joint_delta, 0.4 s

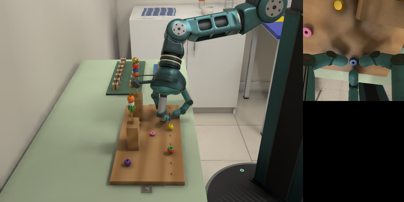R joints 24 10 74 36 -64 113, 457 -106 22, 0 0 -100, -85 -53 0, 24, tips 0 -21 137, 17 10 136, -17 10 136. Torso joints 811. Base. Camera 927 484 504, -50 -71 -49, -81 58 -3

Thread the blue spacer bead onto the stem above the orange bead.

R501504469509523480501i500500500m500500500 B500500500
